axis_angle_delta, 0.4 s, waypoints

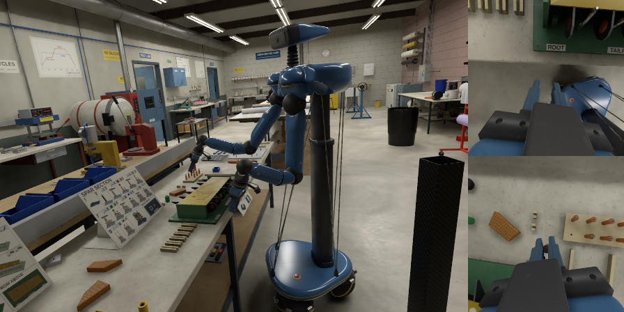R 701 -243 894, 47 -1 -88, -1 -100 0, 13. L 424 351 859, 31 -14 -94, -43 -90 0, 26. Base. Camera 401 1585 1434, 0 -97 -25, -100 3 -9

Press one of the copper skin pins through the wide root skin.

right position: -2.9 15.1 1.4; rotation: -0.49 0.35 -0.80 0.1; gripper: 0.0
left position: 0.0 0.0 0.0
base: 0.0 0.0 0.0
